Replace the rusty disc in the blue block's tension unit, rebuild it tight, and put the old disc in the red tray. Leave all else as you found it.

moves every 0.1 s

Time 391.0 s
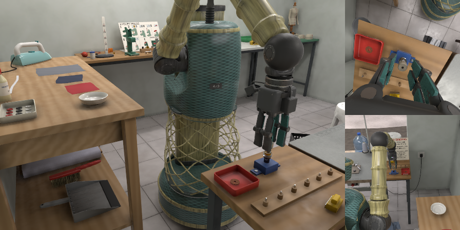C522 R565582406500600500585500553041e526459499

R500500500500469500500
R500500500500455500500e468501485
R500500500500446500500
R500500500500442500500e458507480
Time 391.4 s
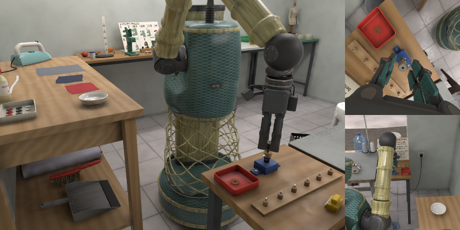C522 R565582406500600500530500596041e514460494

R500500501500441500500
R500500500501441500500e459513480
R500500500501441500500
R500501500500441500500e462517480
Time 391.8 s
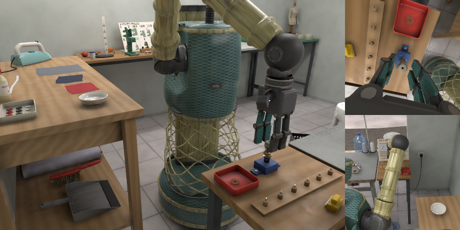C522 R565582406499600500444500583041e497465485

R500500501500441500500
R500500500501441500500e467521482
R501500500501441500500
R500500500500441499500e471523483
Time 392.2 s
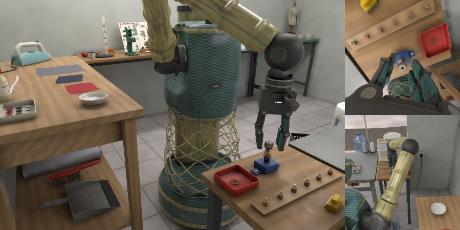C522 R565582406500600500400500508041e483474477

R500500501500441499500
R500500500500442500500e476524484
R501500500500444500500
R500500500500444500500e482523487
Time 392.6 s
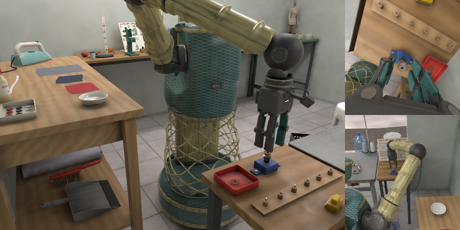C522 R565582406500600500429500429041e472483471

R500500501500444500500
R500500500501445500500e485522489
R501500500501445500500
R500501500500446500500e488521490
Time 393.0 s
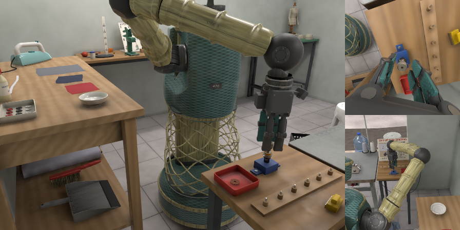C522 R565582406500600500505500400041e466493466

R501500501500446500500
R500500500500446500500e490519492
R501500500500447500500
R501500500500447500500e492519493
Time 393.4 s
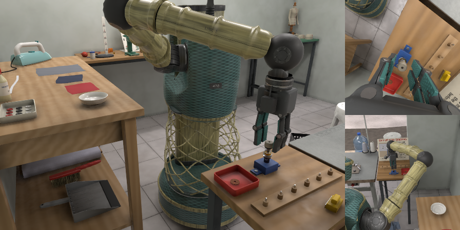C522 R565582406500600500576500435041e462500463

R500500501500446500500
R500500501501446499500e493517494
R500499500501447500500
R501500500500448500500e497516494
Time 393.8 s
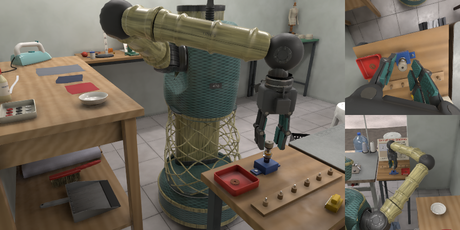C522 R565581406500600500600500509041e459508460

R501500500500449500500
R500501500500449500500e495515496
R500499500500451500500
R500500501501457500500e497510497
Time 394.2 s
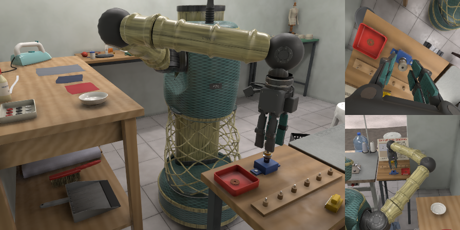C522 R565581406500600500567500574041e457514458

R500500500500469500469
R501500500500484500500
hold
hold
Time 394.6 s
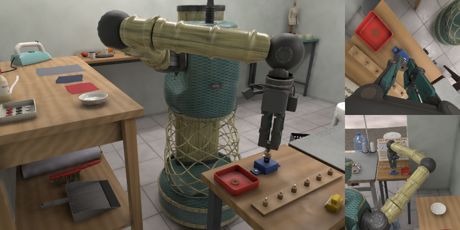C522 R565581406500600500549500587018e457515458

hold
R500500500
R500500500500506500500
R500500500500518500500e501499500
R500500500500531500500
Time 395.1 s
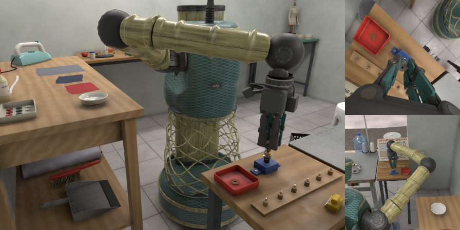C522 R565581406500600500565500576018e457515458

R500500500500542500500e502491503
R500500500500549500500
R500500500500551500500e503487504
R500500500500551500500
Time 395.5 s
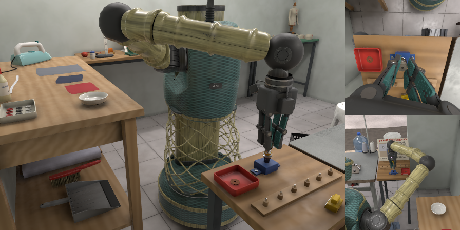C522 R565582406500600500599500514018e458510459

R500500500499552500500e504486505
R500500500499553501500
R500500500500554501500e506486505
R501500500500554501500
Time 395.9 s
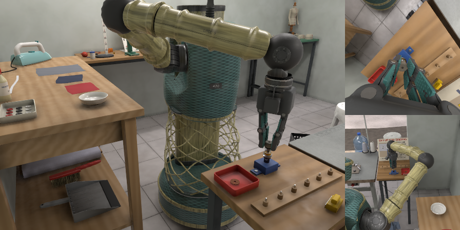C522 R565582406501600500579500439018e460504462

R500500500500554501500e508482507
R500501500500554501500
R500501500500553501500e510482507
R500501500500553501500
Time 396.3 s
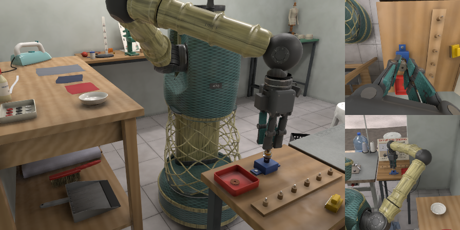C522 R565582406501600500510500401018e464496465

R500501500500554501500e513481508
R500501500500554501500
R500501500500554501500e515480510
R500501500500555501500
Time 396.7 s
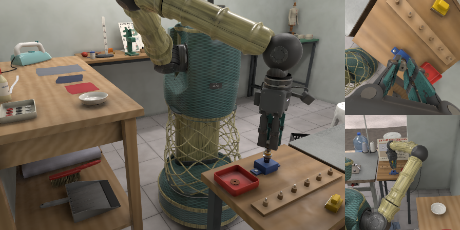C522 R565582406501600500435500424018e469487469

R500501500500555501500e519479511
R500501500500556501500
R500501500500556501500e522479513
R500501500500557500500
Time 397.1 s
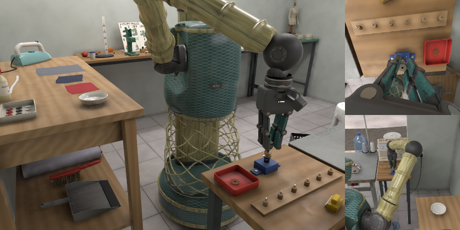C522 R565582406500600500400500499018e477478474

R500501500500559500500e527479515
R500501500500559501500
R500501500500559501500e533480517
R500501500500559501500
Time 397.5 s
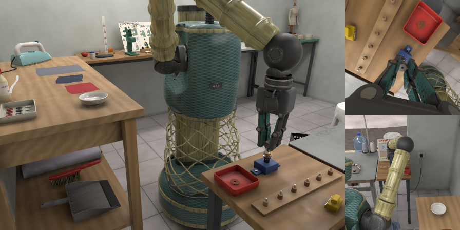C522 R565582406500600500436500577018e490468481

R500501500500559500500
R500500500500559501500e538485519
R500500500500559501500
R500500500500559501500e541489519
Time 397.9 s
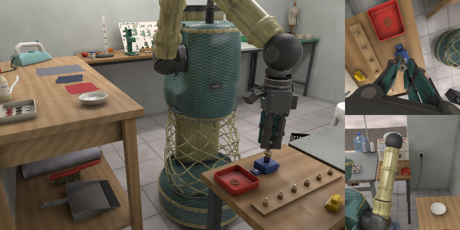C522 R565582406501600500519500598018e505462490

R500500500500559501500
R500500500500552501500e549494522
R500500500500540501500e546498520
R500500500500525501500
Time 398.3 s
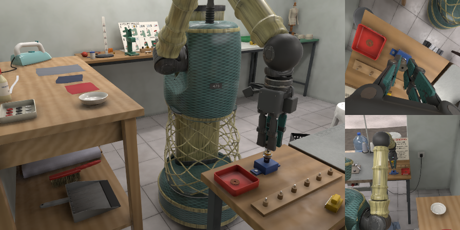C522 R565582406500600501577499564018e523459498

hold
hold
R500500500499502500522
hold
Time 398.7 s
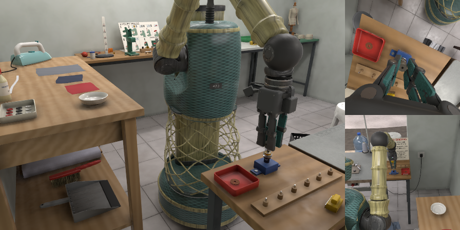C522 R565583406501600500580500560023e526459499

R500500500500501501500
hold
hold
R500494500
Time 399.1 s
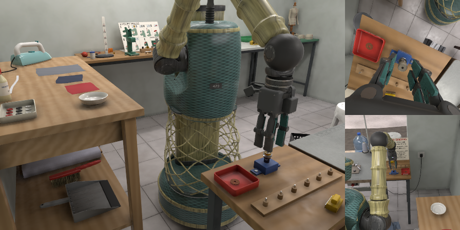C522 R565582406500600500580500560040e527459499

R500485500
R499472503
R497461506500500500540
R493456513500500500540e486480523
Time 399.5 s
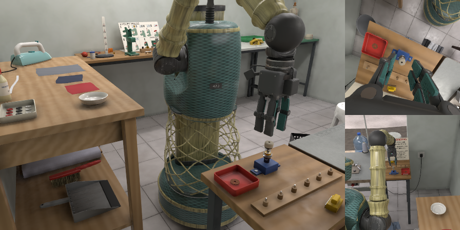C522 R564569408500600500580500560050e526455505

R489459520500500500540e483477527
R488468520500500500540
R491478516500500500532
R495489509501500500500
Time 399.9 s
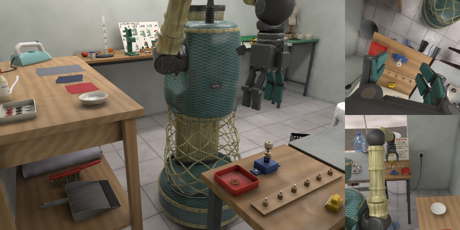C522 R560557416500600499580501560080e520446515

R498496504
hold
hold
hold
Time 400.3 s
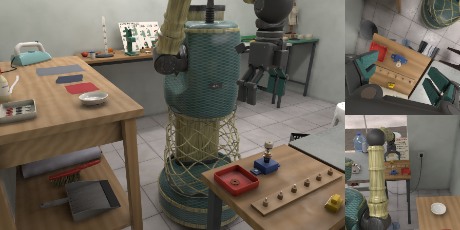C522 R560556416500600500580500560112e519446516

hold
hold
hold
hold
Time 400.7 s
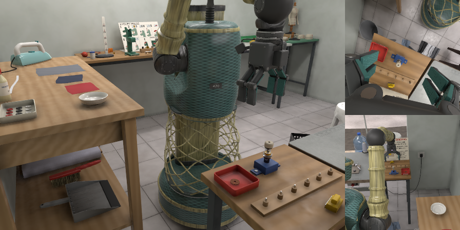C522 R560556416500600500580500560112e519446516

hold
hold
hold
hold
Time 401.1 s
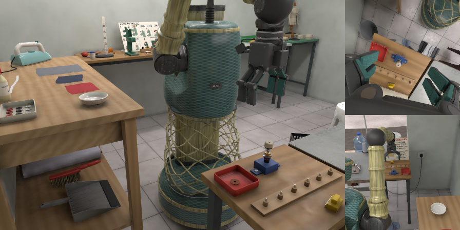C522 R560556416500600500580500560112e519446516

done
